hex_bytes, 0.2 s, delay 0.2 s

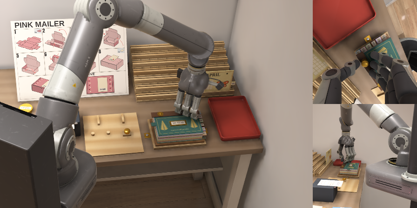R 205 1278 1369, 0 100 0, -42 0 -91, 28, tips 0 -26 176, 30 24 178, 0 25 179, -30 24 178. Base. Camera 1363, 4 68 73, 100 -6 0

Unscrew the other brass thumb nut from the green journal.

800800800800800800E2680083B8018007C97FF8007B57F38007C7800800800800
